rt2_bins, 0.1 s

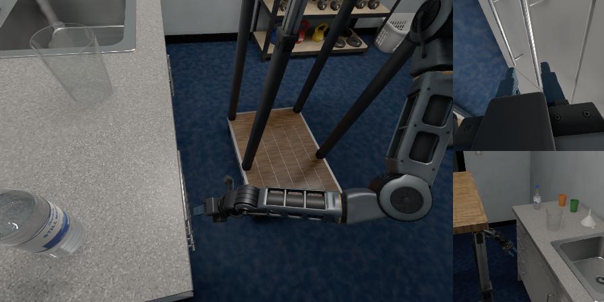R 444 -581 82, -20 -57 -80, -1 -81 58, 38. Camera 693 -608 858, -52 18 -83, 21 97 8

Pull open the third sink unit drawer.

0 127 118 119 128 128 128 165
